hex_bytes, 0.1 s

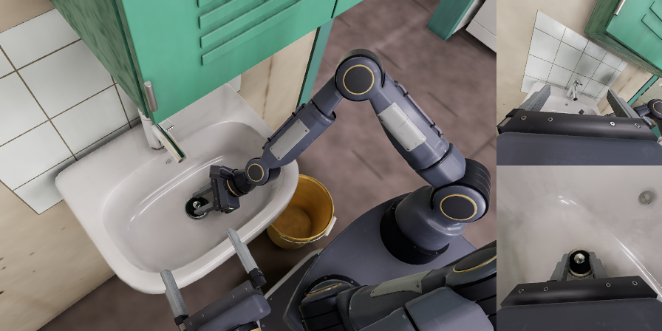R -78 1036 417, -72 68 -12, -17 0 99, 38. L -40 626 163, -46 7 89, 81 -37 45, 110. Camera 1862, 5 89 46, 100 -5 0

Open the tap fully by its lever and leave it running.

8767F67597DA81B819A77800800800800800800000
